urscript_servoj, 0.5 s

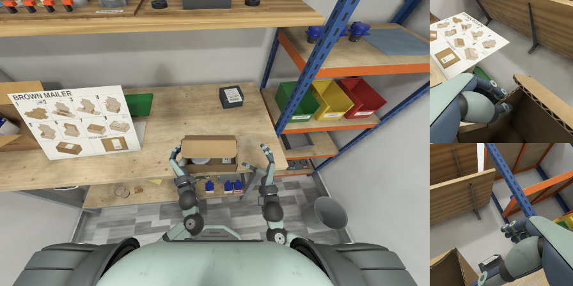R joints -9 43 122 127 -63 -9 -97, 400 -146 1047, 76 65 6, 58 -71 41, 81, tips 13 -9 104, 18 88 105, 4 88 106, -11 89 102. L joints -10 10 130 118 -67 -2 -105, 445 121 1025, 94 -33 7, -33 -94 -8, 0, tips 13 -41 103, 19 -52 104, 3 -52 104, -10 -51 103. Torso joints 823. Base. Head 0 56. Camera 122 -2 1544, 56 0 -83, 0 -100 0
servoj([-0.1626, 0.7482, 2.1268, 2.2166, -1.0963, -0.1487, -1.6935]) # right
rq_move(0) # right
set_thumb([0.013, -0.009, 0.104]) # right
set_index([0.018, 0.088, 0.105]) # right
set_middle([0.004, 0.088, 0.106]) # right
set_ring([-0.011, 0.089, 0.102]) # right
servoj([-0.1669, 0.1704, 2.2662, 2.0512, -1.1752, -0.0327, -1.8297]) # left
rq_move(255) # left
set_thumb([0.013, -0.041, 0.103]) # left
set_index([0.019, -0.052, 0.104]) # left
set_middle([0.003, -0.052, 0.104]) # left
set_ring([-0.010, -0.051, 0.103]) # left
set_torso([0.823])
set_base([0.000, 0.000, 0.0000])
set_head([-0.0002, 0.9780])

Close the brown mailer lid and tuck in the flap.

servoj([-0.0228, 1.1163, 2.1444, 2.2024, -0.8424, -0.2816, -1.7047]) # right
set_ring([-0.011, 0.089, 0.103]) # right
servoj([-0.1762, 0.1907, 2.2667, 2.0254, -1.1712, -0.0473, -1.7926]) # left
set_thumb([0.014, -0.062, 0.091]) # left
set_index([0.017, -0.039, 0.100]) # left
set_middle([0.003, -0.048, 0.102]) # left
set_ring([-0.010, -0.047, 0.101]) # left
